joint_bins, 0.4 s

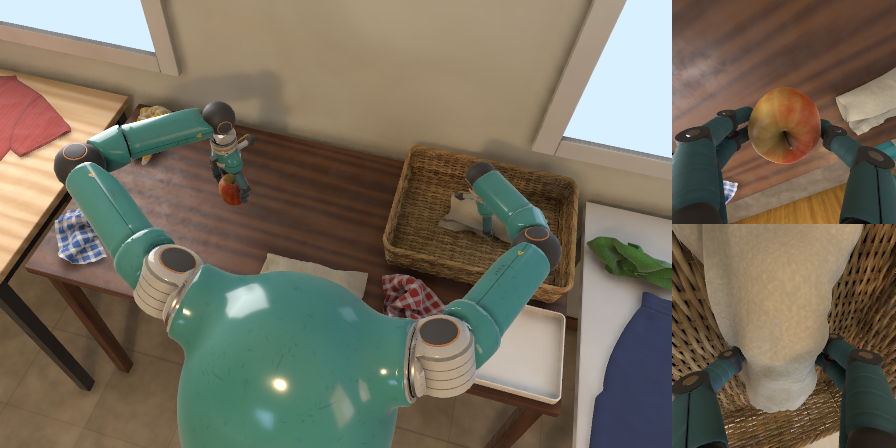R joints 83 47 -85 61 67 -66 41, 648 -329 798, 27 -29 -92, 96 4 28, 64, tips 0 -48 146, 12 32 147, -12 34 148. L joints 77 80 -64 107 -88 84 -78, 448 321 925, 0 0 -100, -53 -85 1, 66, tips 0 43 145, 12 -40 147, -12 -39 146. Torso joints 466. Base. Camera -362 -167 2050, 56 15 -81, 28 -96 2

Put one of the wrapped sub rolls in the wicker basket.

129 129 128 130 128 127 128 200 128 121 127 128 138 127 128 138 127 128 128 128 128 128 128 128 103 128 128 128 128 128 128 128 128 128 128 128 128 128
